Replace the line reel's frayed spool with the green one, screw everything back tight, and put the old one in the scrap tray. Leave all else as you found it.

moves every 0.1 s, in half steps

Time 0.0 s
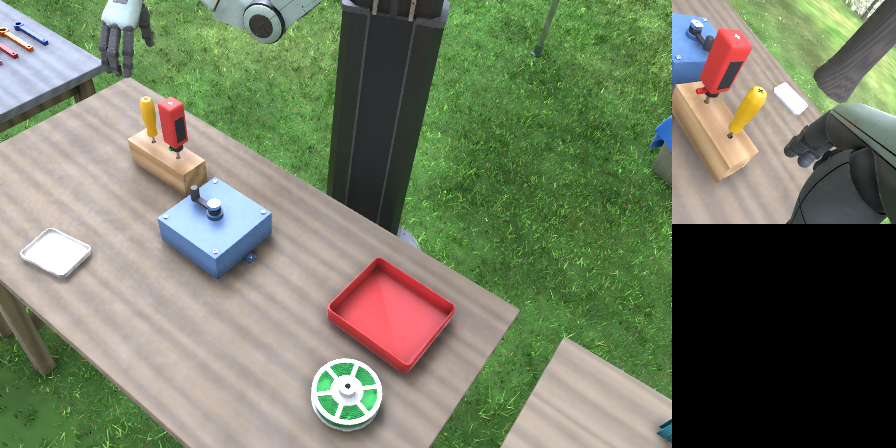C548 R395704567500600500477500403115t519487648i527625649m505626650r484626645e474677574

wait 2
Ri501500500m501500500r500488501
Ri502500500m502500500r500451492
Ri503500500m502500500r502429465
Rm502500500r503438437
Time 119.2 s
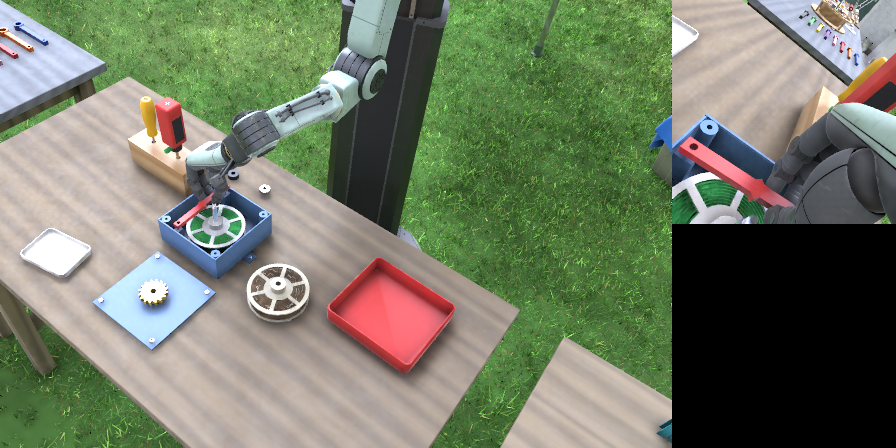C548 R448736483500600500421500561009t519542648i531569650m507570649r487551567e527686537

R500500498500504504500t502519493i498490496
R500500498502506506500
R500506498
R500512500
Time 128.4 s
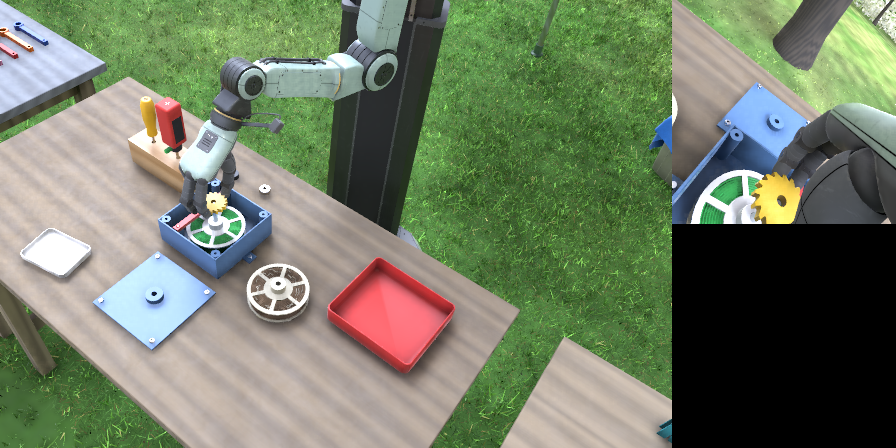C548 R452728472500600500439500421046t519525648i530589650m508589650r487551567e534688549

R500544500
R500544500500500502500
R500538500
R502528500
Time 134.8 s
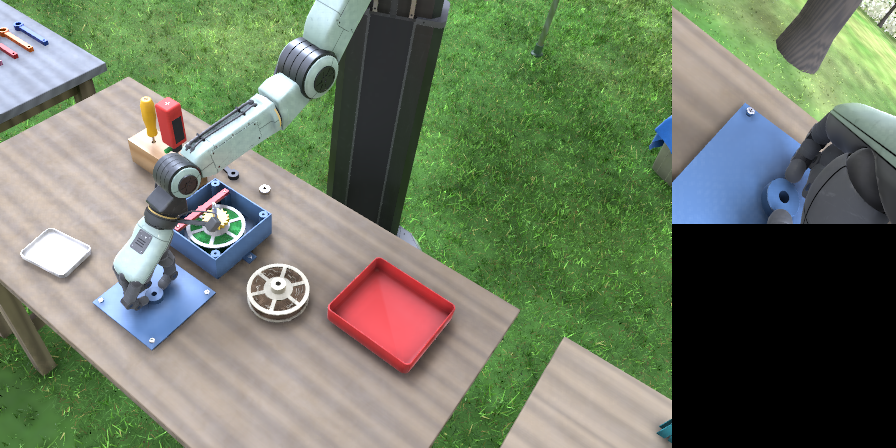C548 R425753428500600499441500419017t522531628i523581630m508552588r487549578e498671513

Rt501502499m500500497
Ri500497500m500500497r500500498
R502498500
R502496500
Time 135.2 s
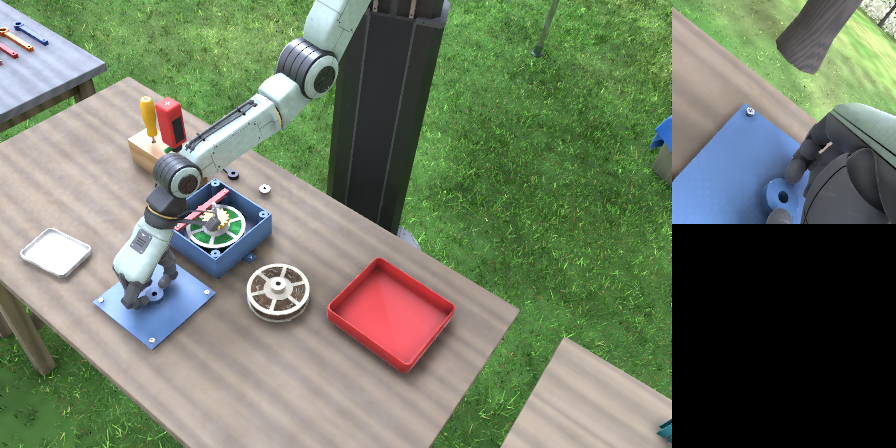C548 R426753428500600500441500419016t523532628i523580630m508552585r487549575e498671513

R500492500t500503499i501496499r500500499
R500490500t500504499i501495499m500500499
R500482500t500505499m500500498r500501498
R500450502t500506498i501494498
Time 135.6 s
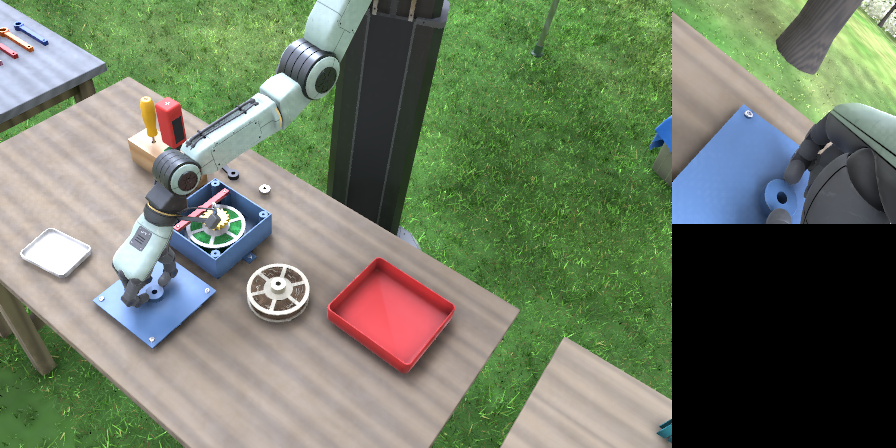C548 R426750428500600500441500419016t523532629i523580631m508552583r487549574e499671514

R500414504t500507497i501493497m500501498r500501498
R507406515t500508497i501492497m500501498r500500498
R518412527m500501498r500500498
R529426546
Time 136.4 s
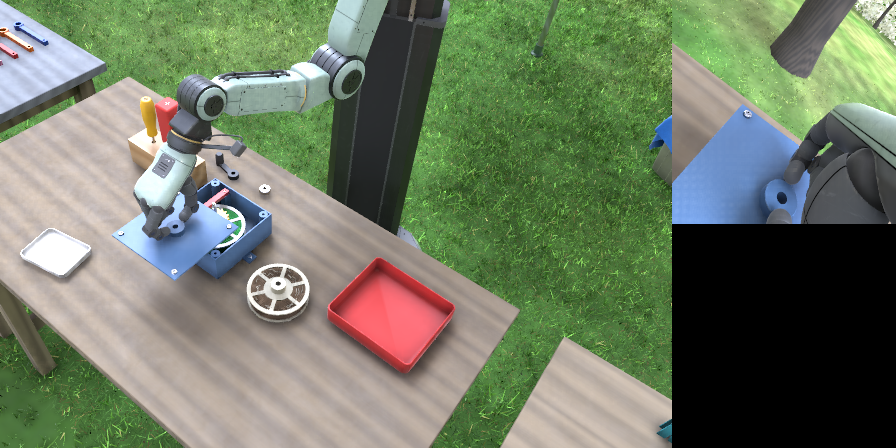C548 R438721449500600499440499420016t522532629i523580631m508553579r487551570e514683531

R550468586
R550472586
R550478586502502498500t501512495i502488495m500501498
R541508569
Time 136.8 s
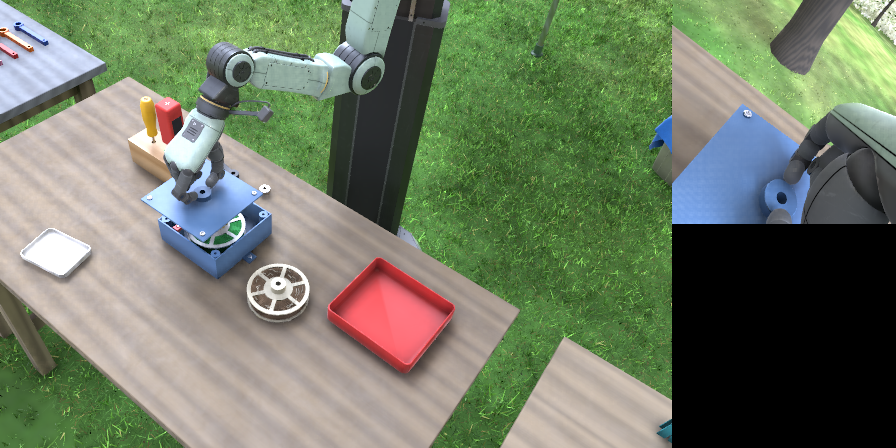C548 R448716468500600499439499421016t522532629i524580631m508554577r487551568e526687543

R529546546
R514548523
R503522508
hold
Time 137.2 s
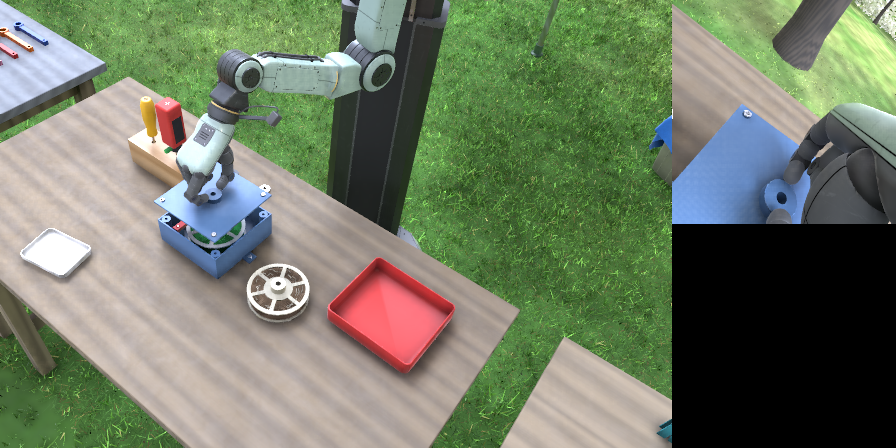C548 R451723472501600500439500421016t522532629i524580631m508554576r487551568e532688548

hold
R502498500
hold
hold
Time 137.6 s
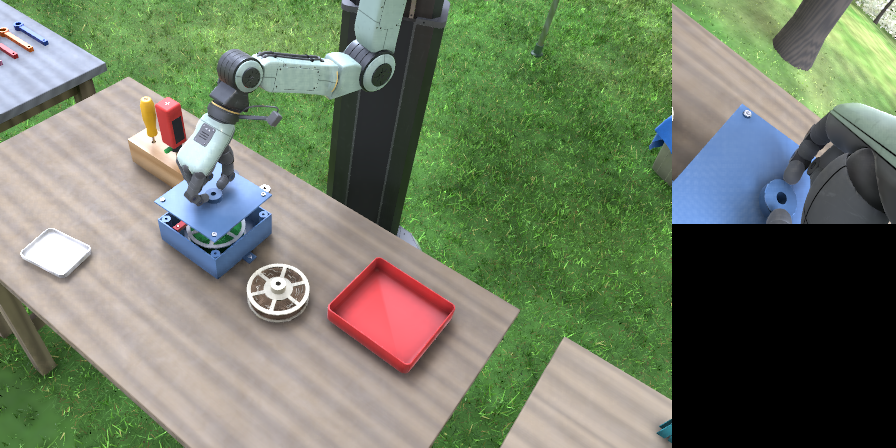C548 R451723472501600500439500421016t522532629i524580631m508554576r487551568e532688548

hold
R500498500
hold
hold
R500508500
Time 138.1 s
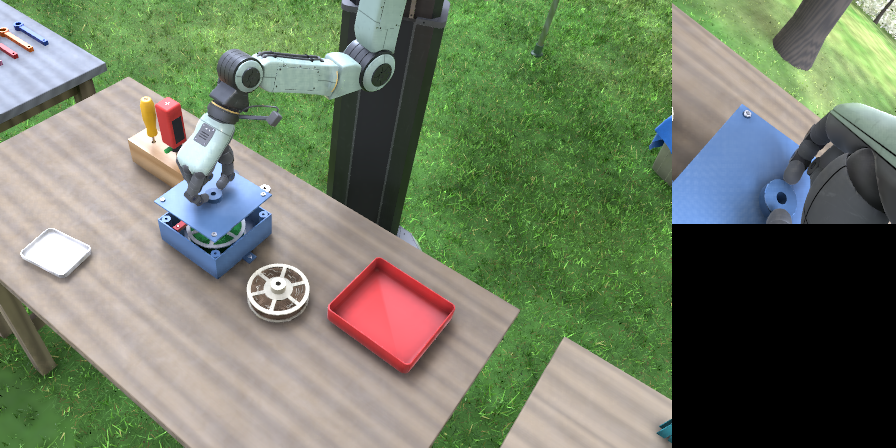C548 R451723472501600500439500421016t522532629i524580631m508554576r487551568e532688548

R500518500500502502500
R500524502
R500524502498502500500
R500524500
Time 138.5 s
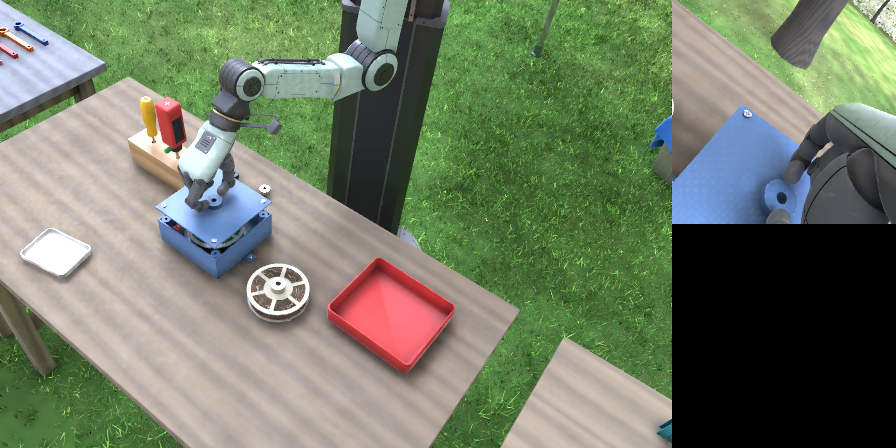C548 R451729472500600499438500421016t522532629i524580631m508554576r487551568e533688549

R500524500500500500500
R500524500
R500522500
R500514500
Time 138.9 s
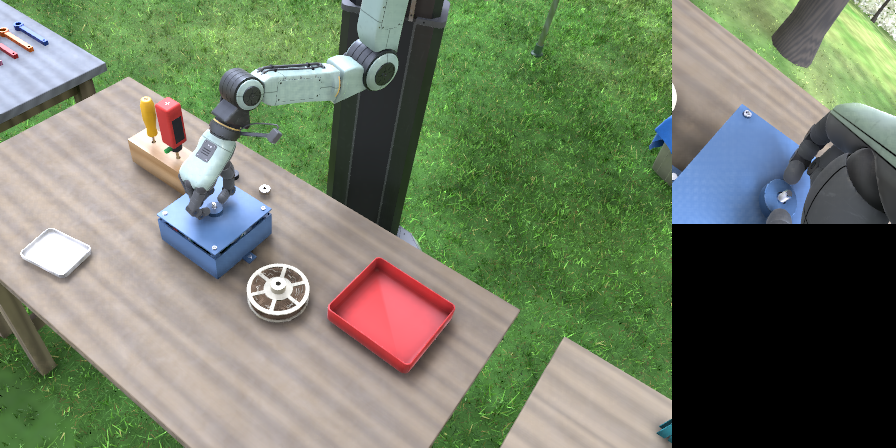C548 R451734472500600500438500421016t522532629i524580631m508554576r487551568e534689550

hold
hold
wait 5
R500504500
R500510500
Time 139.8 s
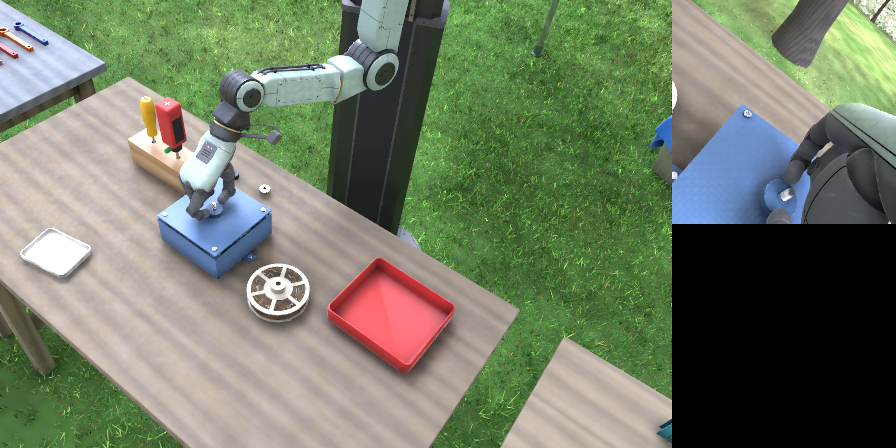C548 R451735472500600499438500421016t522532629i524580631m508554576r487551568e534689550

R500514500
R500512500
R500506500
hold
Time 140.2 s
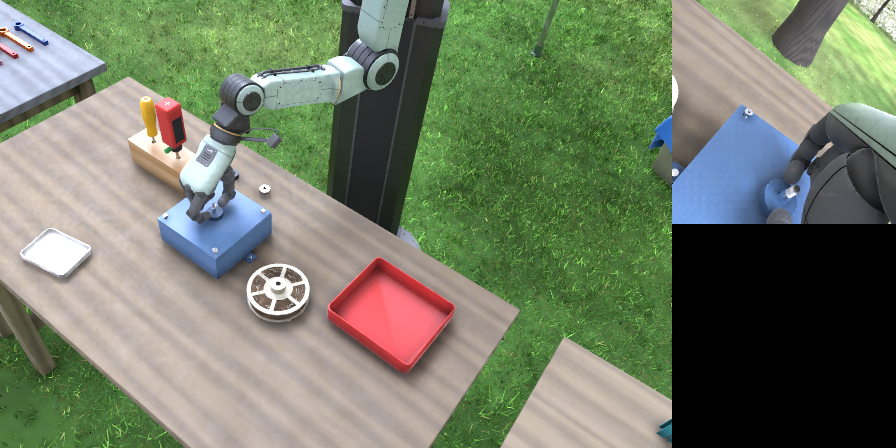C548 R451736472500600499438500421017t522532629i524580631m508554576r487551568e534689550

hold
Rt501506498i501494498
Rt500501500i500499500
R500500500t500499500i500501500
R500498500
Rt500498500i500502500
R500496500t500497500i499504500m500499504r500499503
Rt500494500i499507499m500498508r500499506
R500492500t500494500i499507499m500498509r500499506
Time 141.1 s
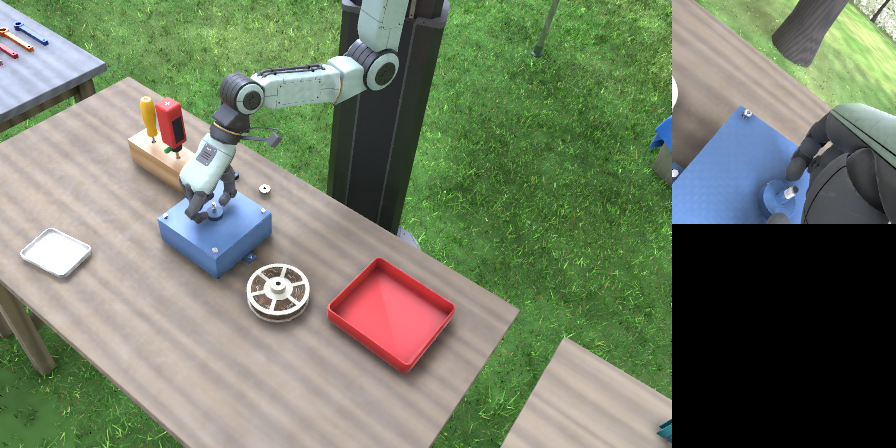C548 R451736472500600499438500421023t522527629i523585631m508553581r487550572e534689550

R500470500t500496499m500499508r500499506
R500450502m500500506r500498505
R500462502r500498505
R500486500r500499503
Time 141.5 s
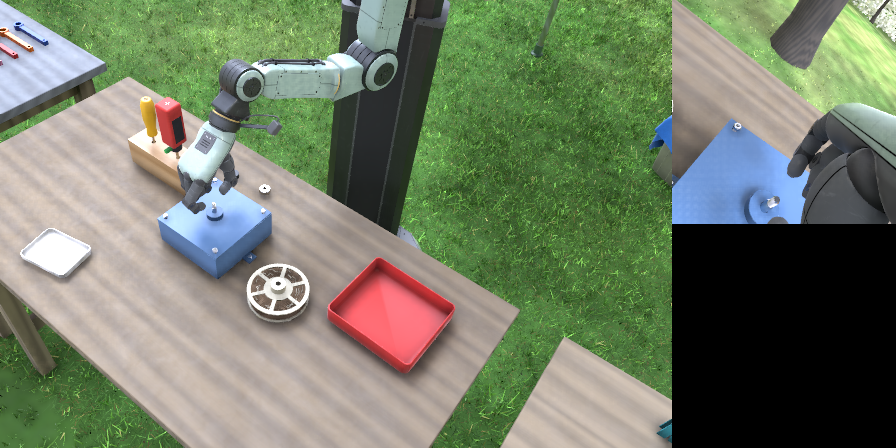C548 R451728473500600499438499421027t522525628i522589630m508552589r487548579e534688549

Rm500500501
hold
hold
Rt500497505i499504506m500500505
Rt500488515i501515516m498506526
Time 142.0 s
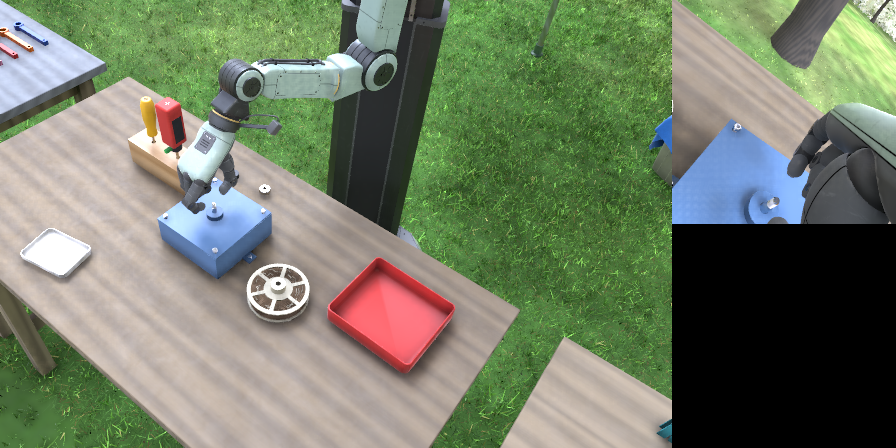C548 R451728472500600499438500421028t522524629i522590632m508552590r487548579e533688549

Rt502474520i504528519m498533552
Rt499469514i507529512m500563553
Rt499474505i505516504m502561534
Rt497487499i505508499m501544509
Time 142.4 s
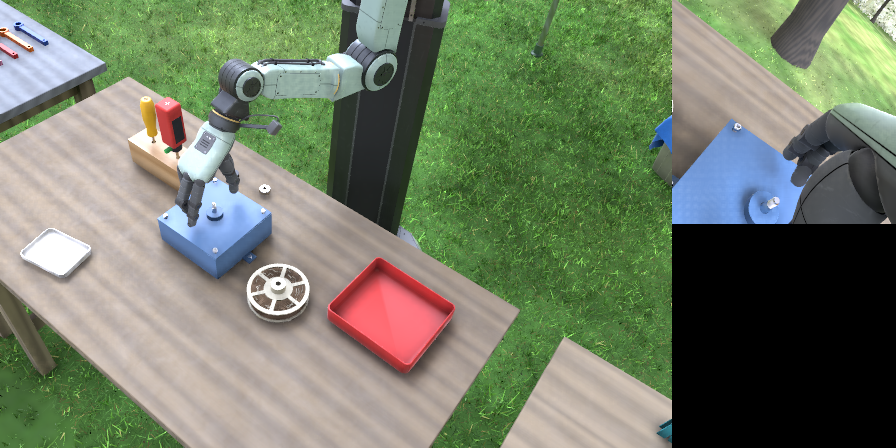C548 R451728472500600499438500421103t522492649i528622650m507606650r487548579e533688549

Rt498495499m501520500
hold
R494498502
R459494509504496498500
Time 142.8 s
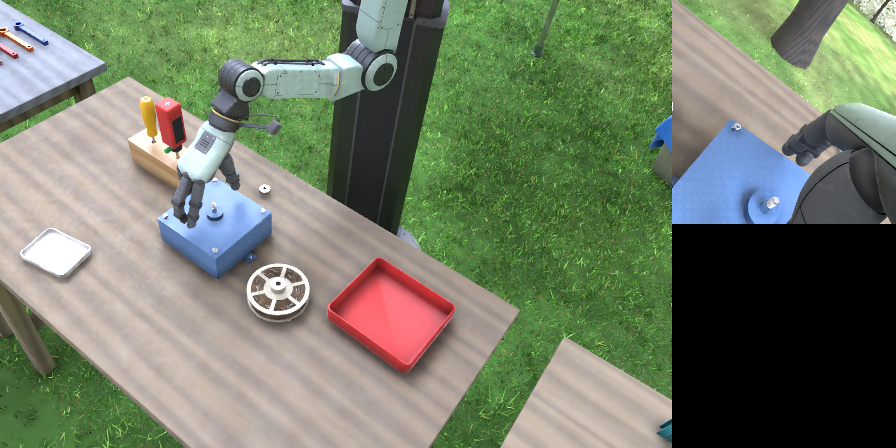C548 R450728473500600499438500421115t520487648i531625649m508625650r487548579e533688549

R425488519506492496500
R406486522508490495500
R402490523509490493500
R402492523508490495500
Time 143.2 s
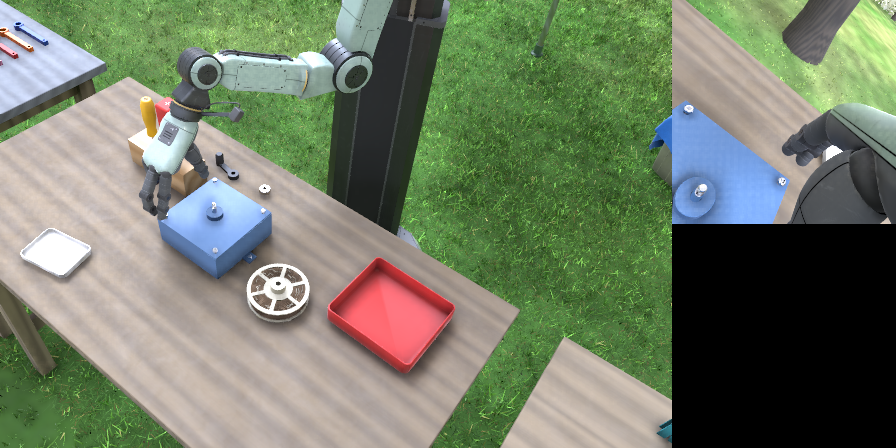C548 R432726477504600505444507417115t520487648i531625649m508626650r487548580e516685541

R406490524508488495500
R406490524510488495500
R410492524510488495500
R432500529506492496500
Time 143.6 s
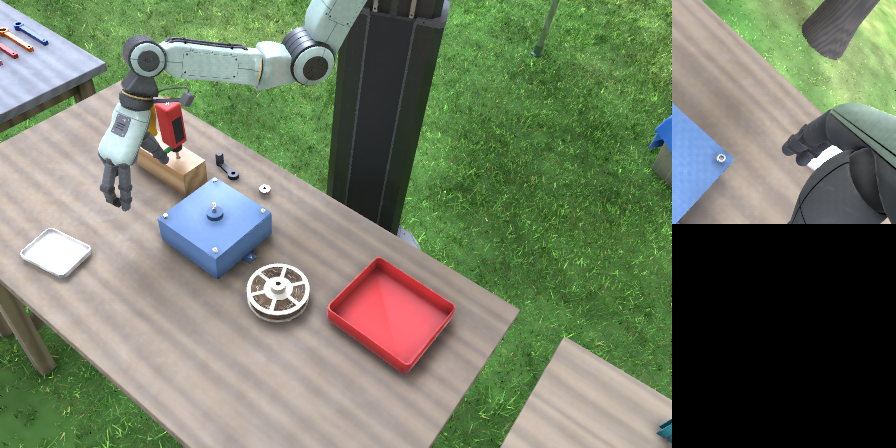C548 R411724482508599513453516413115t520487648i531625649m508626650r487548580e495677535

R460506533504496500500
R484506523
hold
hold
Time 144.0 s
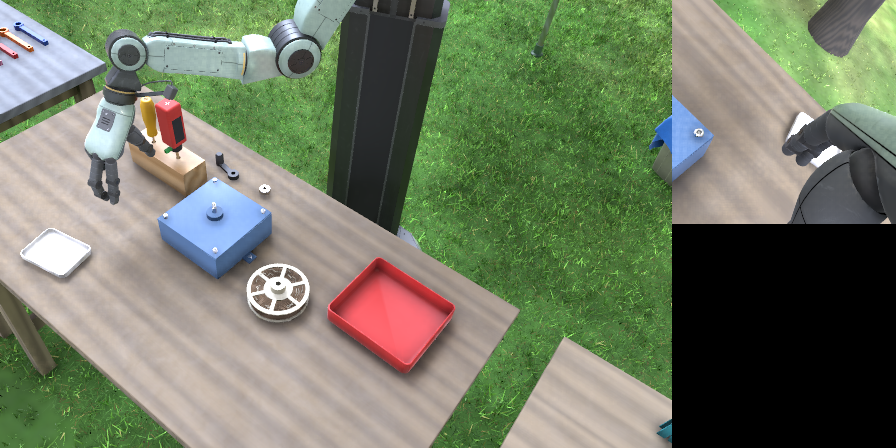C548 R406725487508599515454517413115t520487648i531625649m508626650r487548580e490674536

R500500498
hold
hold
R511514515
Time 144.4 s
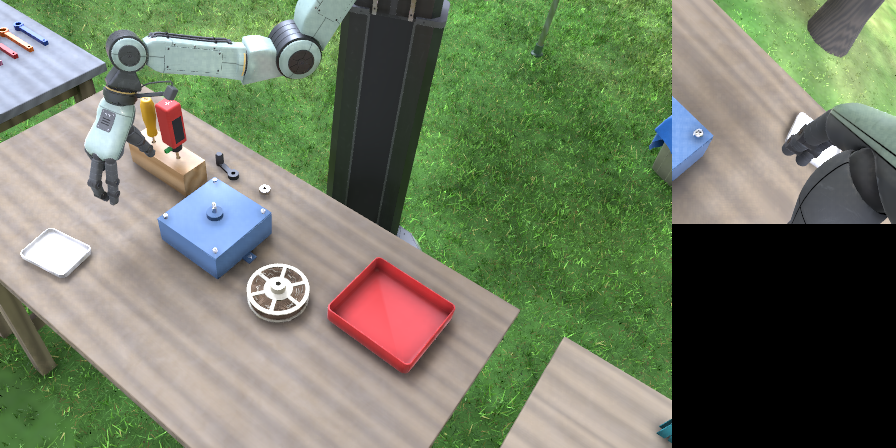C548 R405725487508599515454517413115t520487648i531625649m508626650r487548580e490674536

R522526530
R520524527
R513512519
R509506513
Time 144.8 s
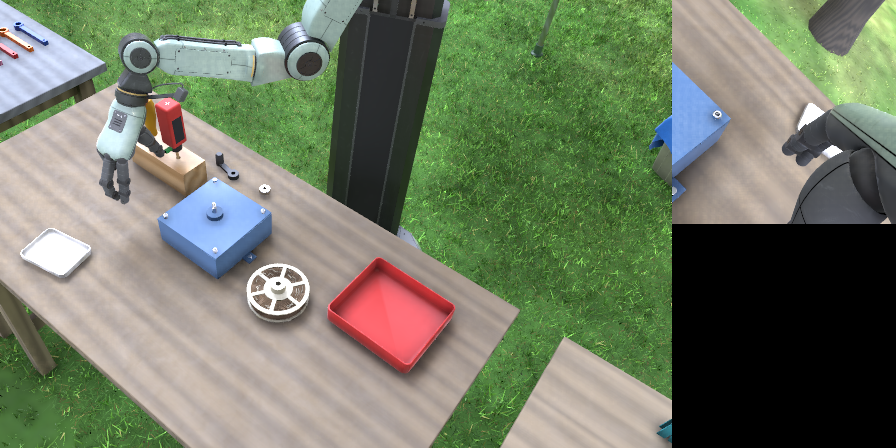C548 R409730492508599515454517413115t520487648i531625649m508626650r487548580e495677539

R509506511
R509506513
R509504513
R507502509t500496499
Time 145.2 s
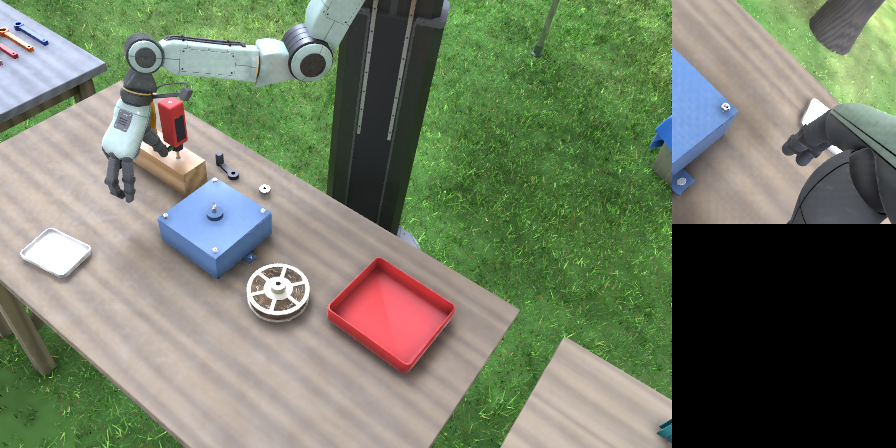C548 R411731495508599515454517413115t519488648i531625649m508626650r487548580e497679541

hold
hold
hold
R491494489
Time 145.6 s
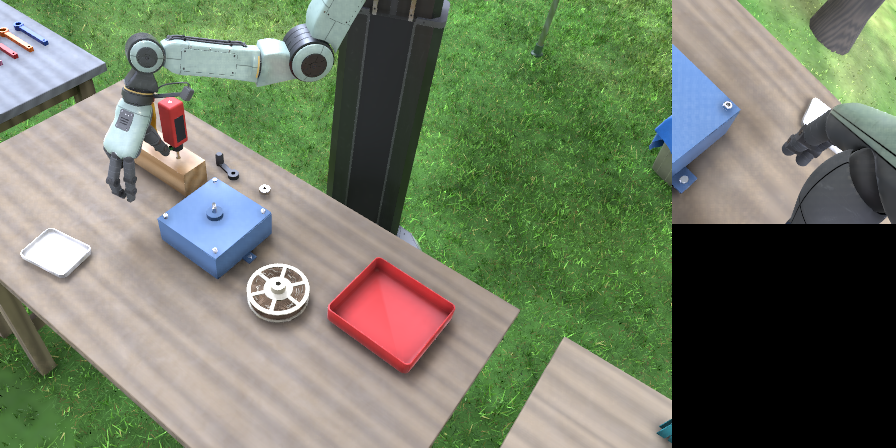C548 R411731495508599515454517413115t519488648i531625649m508626650r487548580e498679541

R480486477t500502501i500498501m500498500
R465474455t500507501i500495501m500495500
R452462437t500510501i500492501m500491500
R445452430t500511500i500491500m500490500
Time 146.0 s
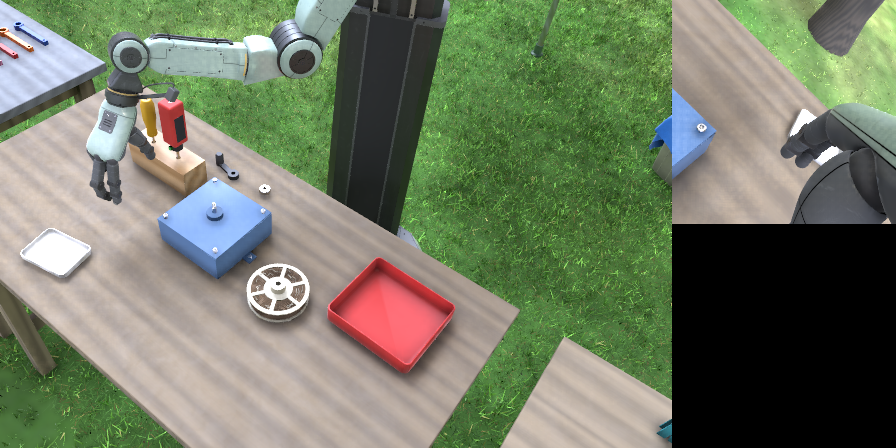C548 R404726486508598515454517413108t519494649i531620650m508621650r487548580e489673535

R450444438t500511500i500490500m500489500
R474430472496504502500t500511500i500490499m500489500
R499420508494506504500t500511500i500489500m500489500
R525424540494508506500t500511500i500489500m500489500
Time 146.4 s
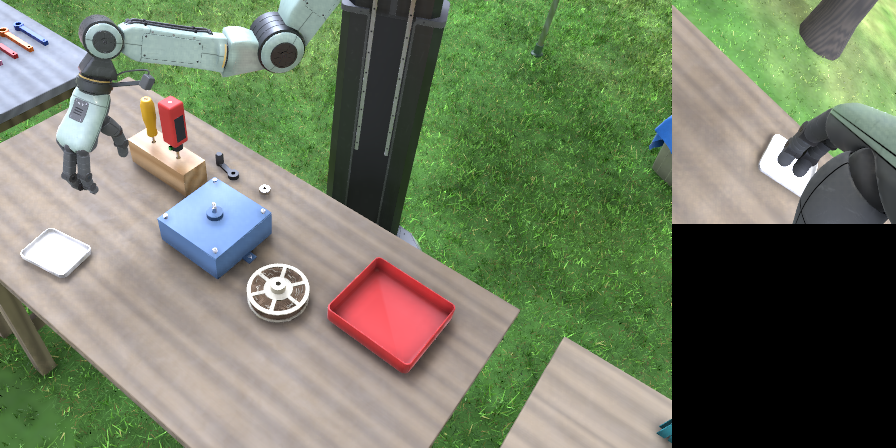C548 R398711479507599513452515414081t519507649i530607650m508607650r487548580e482668531

R542434561494508506500t500511500i500489500m500489500
R547440567494508504500t500504500i500496500m500495500
R547442567494508502500t500503500i500496500m500495500
R547442567494508502500i500499500m500499500
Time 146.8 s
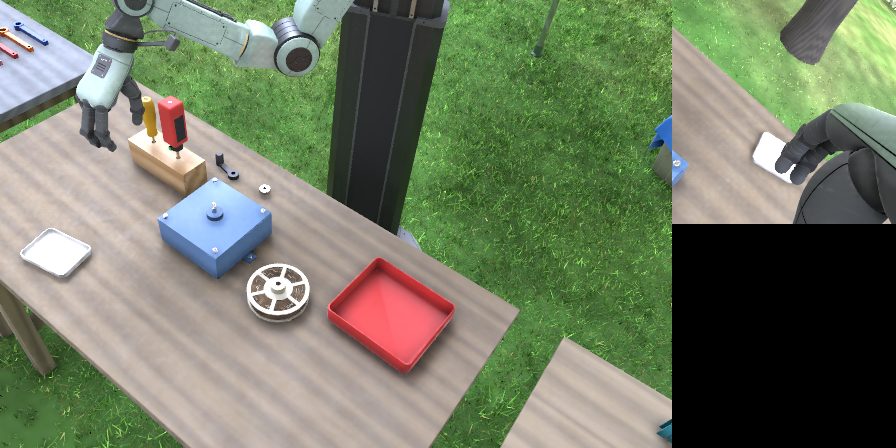C548 R407697492504600507446508416064t520515649i531598650m508598650r487548580e490675539

R547442569494506502500t500507500i500495500m500496500r500500498
R547442569496506502500t500501500i500498500m500498500r500500501
R549444570496508502500t500504500i500497500m500497500r499500500
R549464570494508502500t500498500i501500500m501500500r500500501
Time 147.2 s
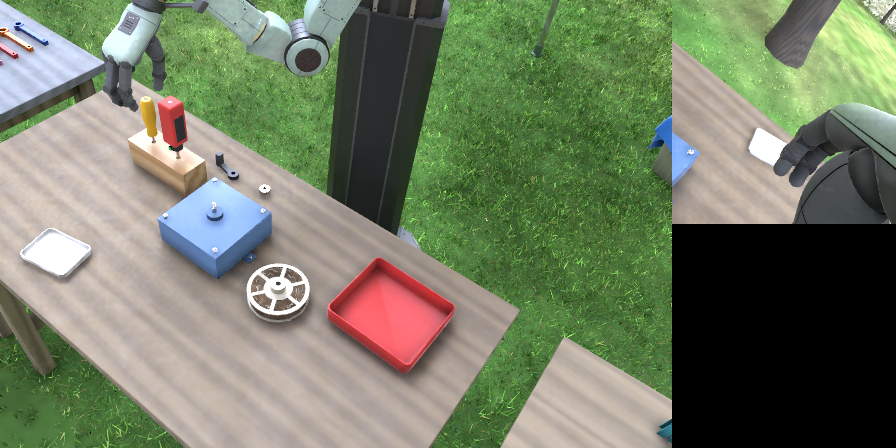C548 R417684507501600502441502419057t519519649i530594650m508594650r487548580e496679546

R546492565494506500500i500501500m500501500
R531538542498504500500i500501500m500501500
R513570517
R502554502
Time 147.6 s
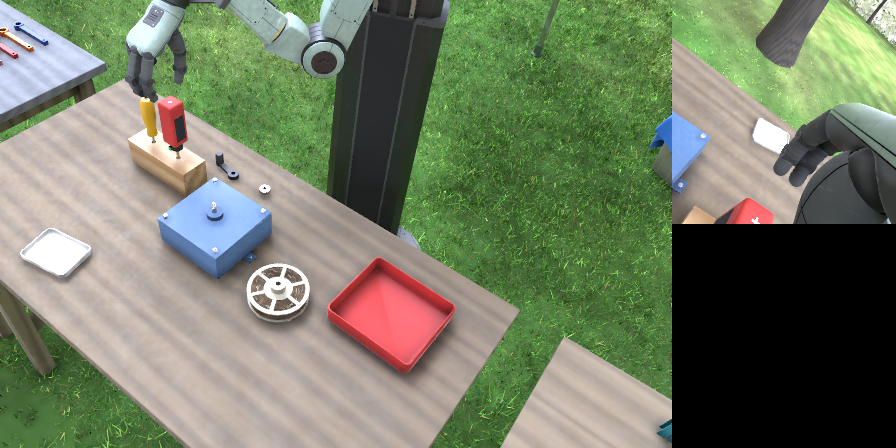C548 R423690516500600499439499421058t519518649i531595650m508595650r487548580e507683550

R500520500
R500502500
hold
hold
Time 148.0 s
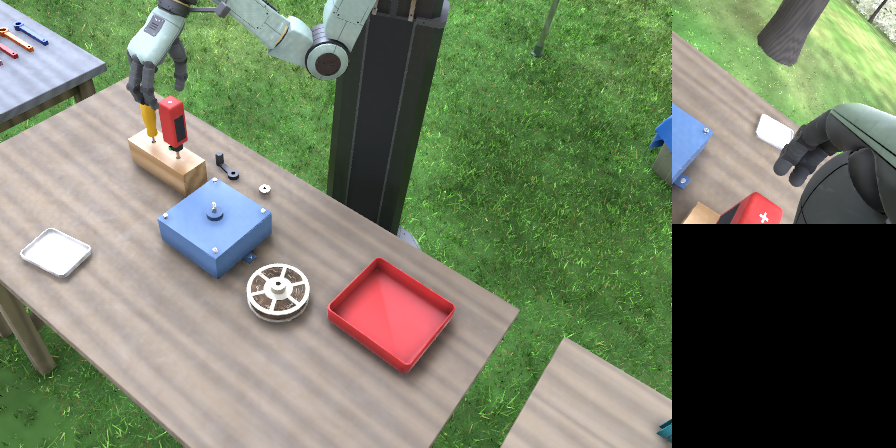C548 R423692516500600500439500421058t519518649i531595650m508595650r487548580e508684550

hold
R502526500
R504552502
R506562504500498500500
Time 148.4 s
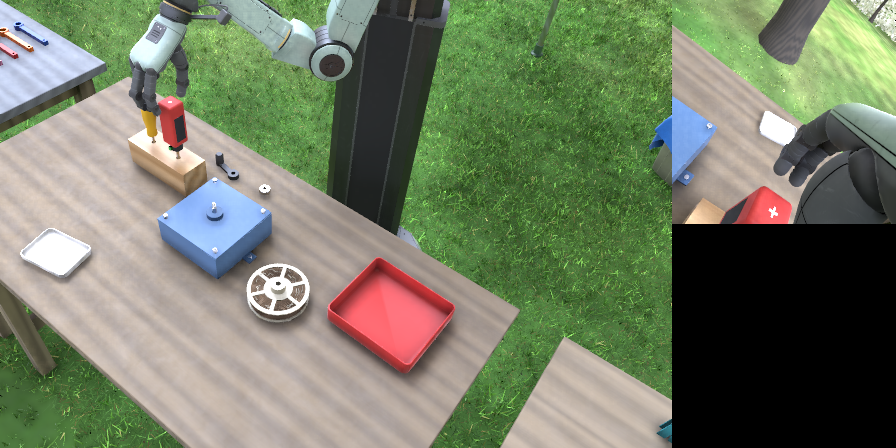C548 R424698516500600500439500421058t519518649i531595650m508595650r487548580e511685551

R504558504500498500500
R504560502
R504556502t500502500i500498500m500498500
R504536502t500505500i500495500m500495500
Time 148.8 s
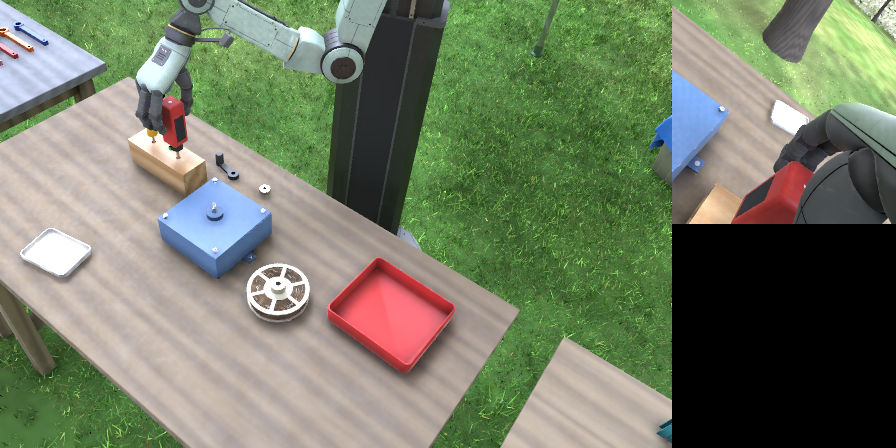C548 R424711517501600500440500420058t519518649i531595650m508595650r487548580e517686552

R502514500t500509500i500491500m500492500
R500504500t500511500i500489500m500490500
R500504500t500511500i500489500m500489500
R500504500t500509500i500495500m500495500
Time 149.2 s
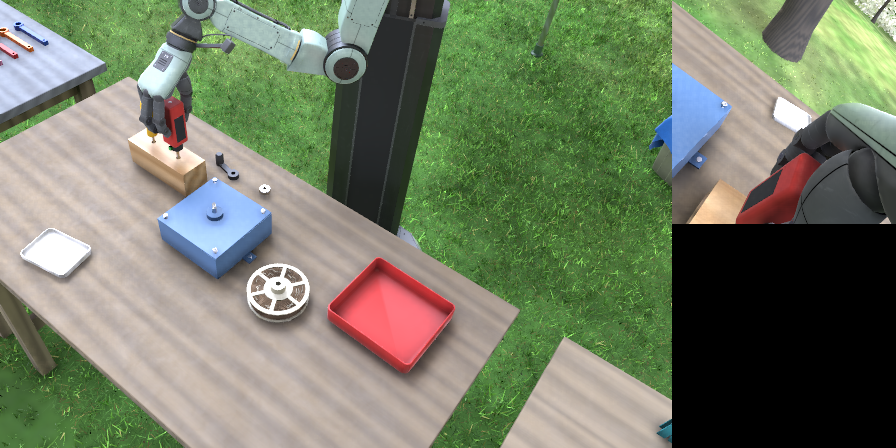C548 R424713517500600500439500420039t520527649i531585650m508585650r487548580e518686552

R502504500t500507499i499496499m500497499
Rt502525492i498487496m499489495r500500497
Rt505541484i497479493m499480491r500500496
R500504500t506546481i498476492m499477491
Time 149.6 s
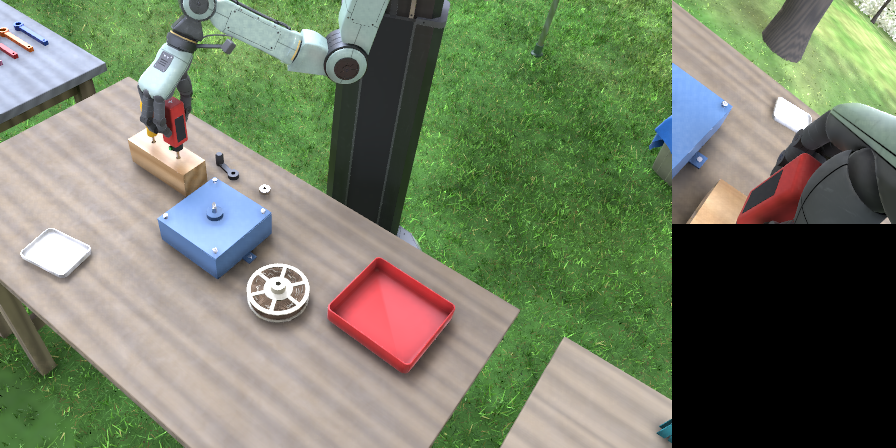C548 R425713517500600500440500420036t519529648i530583650m508584649r487548577e518686552

Rt507547481i498475492m499477491r500500496
hold
Rm499476491r500500497
Rt507546481r500501497
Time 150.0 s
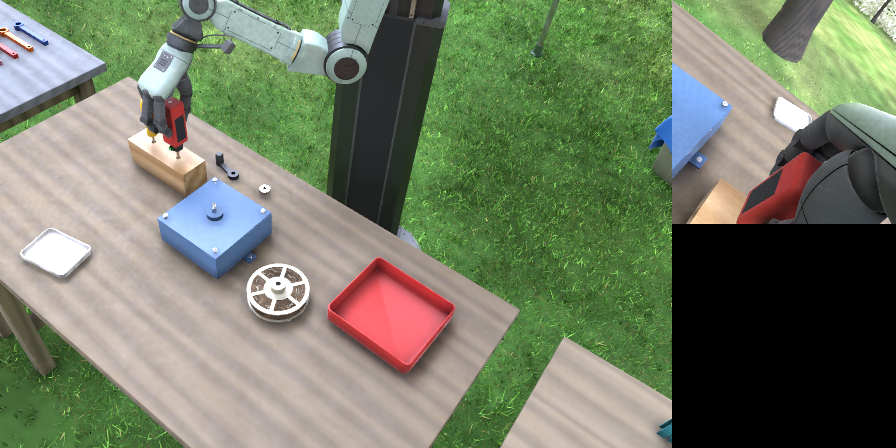C548 R425713517500600500440500420035t519529648i531583650m509584649r487548573e518686552

Rt507545481m498477491r500501497
Rt507543483i496476493r500501497
Ri496477493m498478492r500501497
Rt506542484
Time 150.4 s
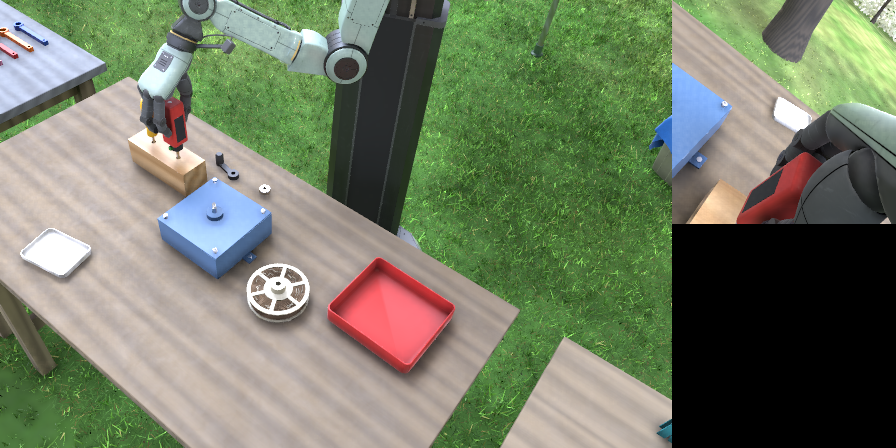C548 R424713517500600500440500420036t519529648i530583650m508584649r487550569e518686552

Rt505540485i498477493m499479492r500501498
Rm499480492r500502499
Rt505539486i498478494m499480493
hold
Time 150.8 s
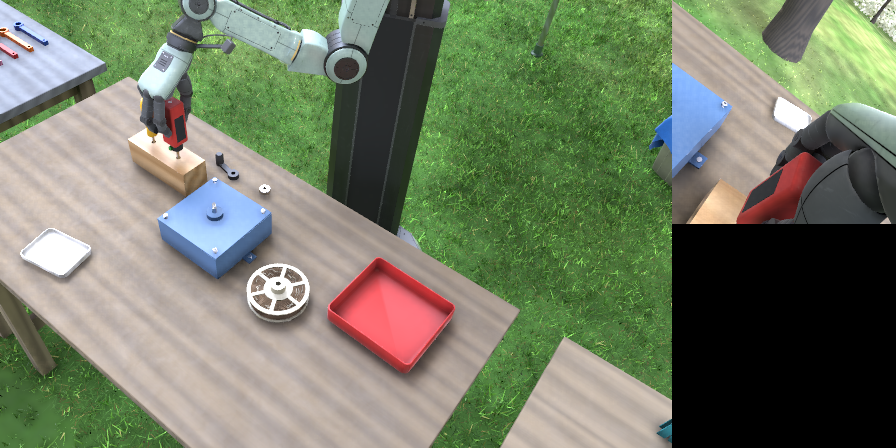C548 R424713517500600500440500420036t519529648i531583650m508584650r487552568e518686552

hold
hold
hold
Rt505538487m499481493
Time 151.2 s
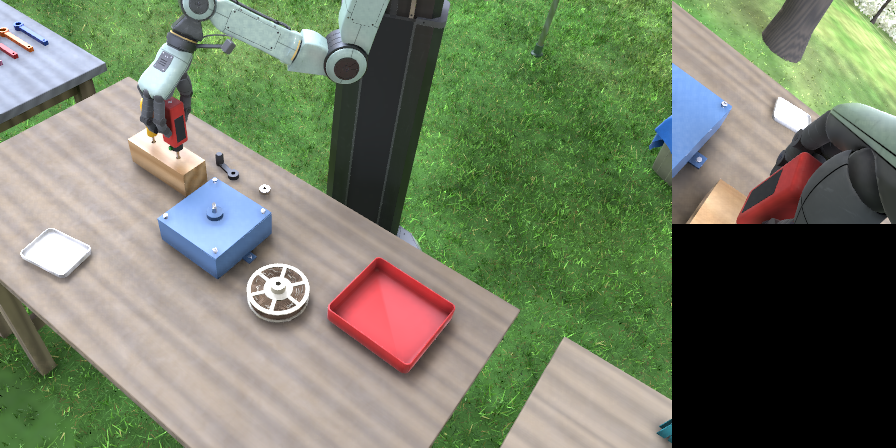C548 R424713517500600500440500420036t519529648i531583650m508584650r487552568e518686552

Ri498479494
Rt505537487
hold
hold
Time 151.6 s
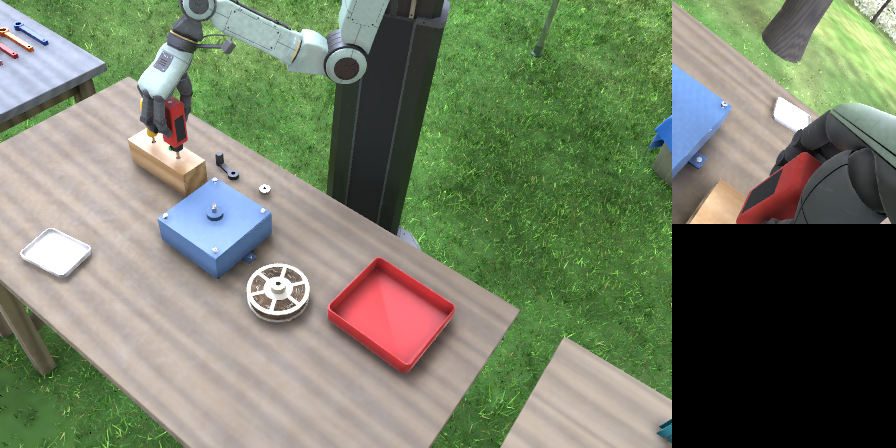C548 R424713517500600500440500420036t519529648i531583650m508584650r487552568e518686552

hold
Rt505538486
hold
hold
